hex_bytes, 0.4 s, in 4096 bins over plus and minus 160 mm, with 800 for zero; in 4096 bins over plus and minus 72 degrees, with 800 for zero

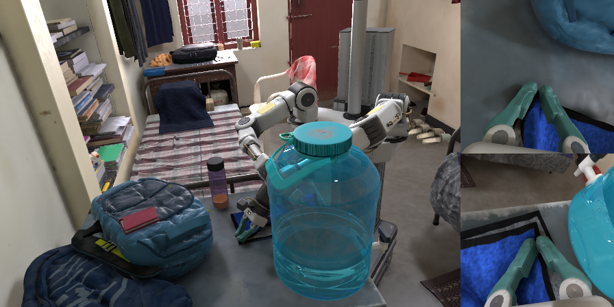R 187 695 886, 61 56 -56, -10 -65 -75, 0. L -44 698 823, -64 72 -27, -40 0 92, 2. Camera 717, -5 45 89, 99 11 0

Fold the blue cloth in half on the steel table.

7E284E7777EB7E3816FFF800800800800800800FEB
